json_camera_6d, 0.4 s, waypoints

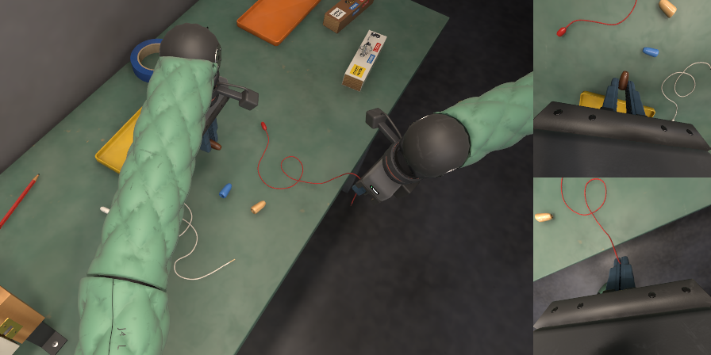R 173 17 826, -31 30 90, 67 -60 43, 0. L -107 -68 835, 1 53 85, -44 76 -47, 14. Camera 1623, 7 -51 -86
{"right": {"position": [0.173, 0.017, 0.826], "rotation": [-0.671, -0.741, 0.013, 0.674, -0.603, 0.428], "gripper": 0.000}, "left": {"position": [-0.107, -0.068, 0.835], "rotation": [0.897, 0.369, -0.244, -0.442, 0.764, -0.471], "gripper": 0.014}}

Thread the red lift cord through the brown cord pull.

{"right": {"position": [0.158, -0.027, 0.773], "rotation": [-0.381, -0.824, 0.419, 0.915, -0.269, 0.301], "gripper": 0.003}, "left": {"position": [-0.091, -0.063, 0.815], "rotation": [0.983, 0.056, -0.176, -0.139, 0.854, -0.501], "gripper": 0.011}}
